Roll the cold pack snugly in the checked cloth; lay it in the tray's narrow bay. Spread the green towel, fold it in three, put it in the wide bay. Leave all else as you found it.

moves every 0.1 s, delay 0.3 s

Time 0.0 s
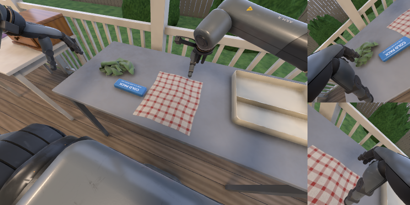C554 R548583363500600501540499592096t517487622i529606624m506607625r482607621e601537276 L416562349501600500461501408096t517513622i529394623m506393625r482393621e386577266 E524554

hold
R500498500 L500498500
R500494500e500494500 L500494500e500494500
R500488500e500488500 L500488500e500488499
R500482499e500482500 L500482500e500482499
R500478499e500479500 L500478499e500479501
R500474500e500476500 L500473499e499476503
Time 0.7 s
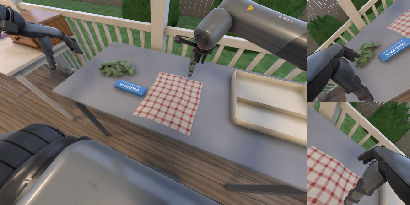C555 R548582363500600501540499592096t517487622i529606624m506607625r482607621e601537276 L416562349501600500461501408096t517513622i529394623m506393625r482393621e386578266 E524554

R500476500e500478500 L500475500e499477502
R500478500e500480500 L500479500e500479501
R500480500e500480500 L500480500e500480500
R500481500e500480500 L500481500e500481500
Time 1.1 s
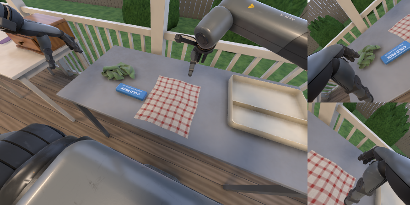C554 R548581363500600501540499592096t517487622i529606624m506607625r482607621e601537276 L416560349501600501461501408096t517513622i529394623m506393625r482393621e385578267 E524554

R500481500e500481500 L500482500e500482499
R500480500e500481500 L501481499e500481500
R500481500e500481500 L501480499e500481500
R500482500e500481500 L500481500e500481500
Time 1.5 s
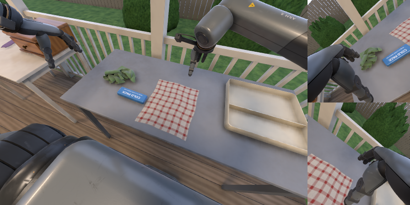C554 R548581363500600501540499592096t517487622i529606624m506607625r482607621e601537276 L416560349501600500461501408096t517513622i529394623m506393625r482393621e385577267 E524554

R501482500e500482500 L500483500e501482499
R500480500e500480500 L500480500e500480500
R500479499e500479500 L500479500e500479500
R500479499e500479500 L500479500e500479500
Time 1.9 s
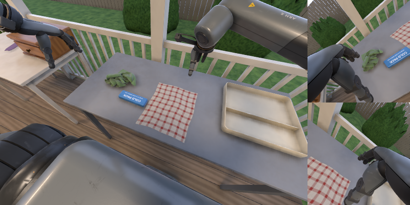C554 R548581363500600501540499592096t517487622i529606624m506607625r482607621e601537276 L416561349501600500461501408096t517513622i529394623m506393625r482393621e385577267 E524554

R500479500e500479500 L500479499e500480500
R500480500e500480500 L500480500e500480500
R500481500e500481500 L500481500e500481499
R500484500e500482500 L500484500e501482498
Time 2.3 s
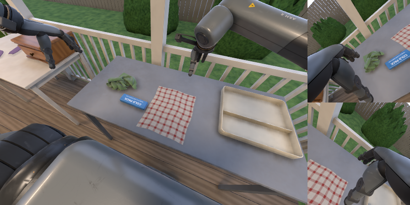C554 R548581363500600501540499592096t517487622i529606624m506607625r482607621e601537276 L416561349501600500461501408096t517513622i529394623m506393625r482393621e385578267 E524554

R500489500e500486500 L500489500e501486497
L500495500
hold
hold
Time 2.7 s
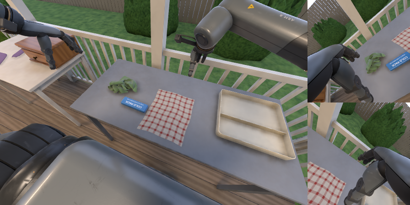C554 R548582363500600501540499592096t517487622i529606624m506607625r482607621e601537276 L416562349501600500461501408096t517513622i529394623m506393625r482393621e386578267 E524554

hold
hold
hold
B500500503
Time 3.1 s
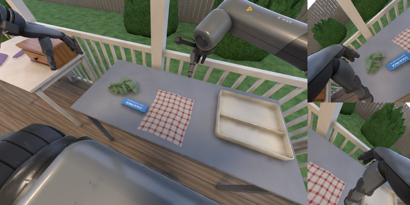C554 R548583363500600501540499592096t517487622i529606624m506607625r482607621e601537276 L416562349501600500461501408096t517513622i529394623m506393625r482393621e386577266 E524554

B500500509
B500500518
B500500526
L498500499 B500500533
R498499500 B500500539
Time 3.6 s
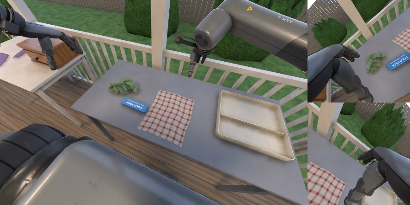C554 R548583363500600501540499592096t517487622i529606624m506607625r482607621e601537276 L416562349501600500461501408096t517513622i529394623m506393625r482393621e385577266 E524554

B500500545
B500500550
B500500556
L499500499 B500500562
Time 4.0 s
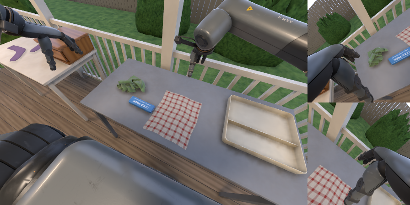C554 R548583363500600501540499592096t517487622i529606624m506607625r482607621e601537276 L416562349501600500461501408096t517513622i529394623m506393625r482393621e386577266 E524554

R499500500 B500500567
B500500571
B500500576
B500500579
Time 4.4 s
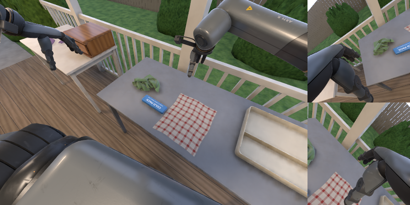C554 R548583363500600501540499592096t517487622i529606623m506607625r482607621e601537276 L415562349501600500461501408096t517513622i529394623m506393625r482393621e385577266 E524554

R499499499 B500500582
R499499499 L499499499 B500500584
B500500586
B500500587
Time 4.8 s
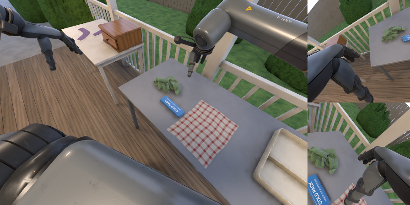C554 R548583363500600501540499592096t517487622i529606623m506607625r482607621e599537279 L415562349501600500461501408096t517513622i529394623m506393625r482393621e384577262 E524554

B500500587
B500500586
B500500585
B500500583
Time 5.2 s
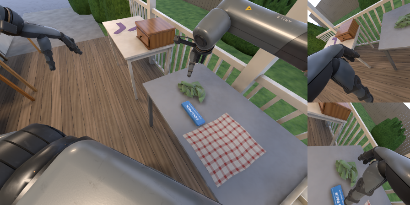C554 R548583363500600501540499592096t517487622i529606624m506607625r482607621e601536276 L415562348501600500461501408096t517513622i529394623m506393625r482393621e386577266 E524554

B500500581
B500500578
B500500575
B500500571
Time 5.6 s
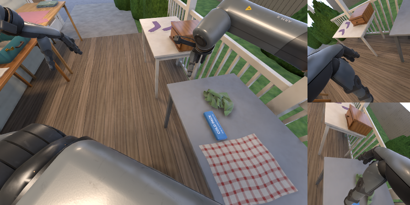C554 R548583363500600500540499592096t517487622i529606623m506607625r482607621e601536276 L415562348501600500461501408096t517513622i529394623m506393625r482393621e386577266 E524554

L501500500 B500500566
B500500560
B500500554
R502500500 B500500549
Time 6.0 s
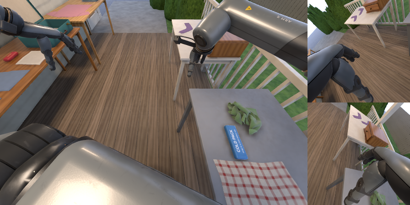C554 R548583363500600501540499592096t517487622i529606624m506607625r482607621e601536276 L415562349501600500461501408096t517513622i529394623m506393625r482393621e386577266 E524554

B500500543
L501499500 B500500536
R501500499 B500500529
L502500500 B500500521
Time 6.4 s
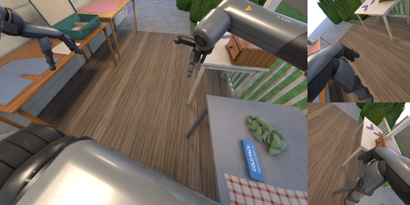C554 R548583363500600501540499592096t517487622i529606624m506607625r482607621e601536276 L415562349501600500461501408096t517513622i529394623m506393625r482393621e386577266 E524554

B500500514
R502500499 B500500507
B504500502
B515500500
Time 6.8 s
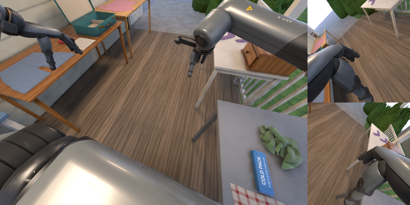C554 R548583363500600501540499592096t517487622i529606624m506607625r482607621e601537276 L416562349501600500461501408096t517513622i529394623m506393625r482393621e386577266 E524554

L501500502 B529500500
B542500500
B552500499
R502503505 B559500499
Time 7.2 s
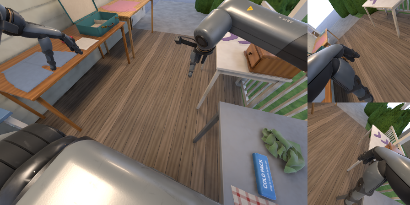C554 R549582364500600501540499592096t517487622i529606624m506607625r482607621e603537279 L416562349501600501461501408096t517513622i529394623m506393625r482393621e387578270 E524554

B561500500
B559500500
B553500500
B544500500
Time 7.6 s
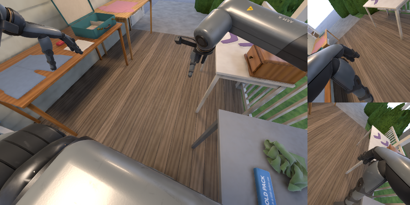C555 R549583363500600501540499592096t517487622i529606624m506607625r482607621e601536275 L416562349501600500461501408096t517513622i529394623m506393625r482393621e386577266 E524554

L499499497 B533500500
B519500500
B506500499
B500500494
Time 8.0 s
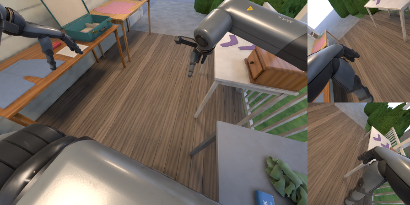C555 R548583363500600500540500592096t517487622i529606623m506607625r482607621e601536275 L416562349500600500461500408096t517513622i529394623m506393625r482393621e385577265 E524554

B499500487
B499500478
L503501503 B500500471
R503502502 B500500464
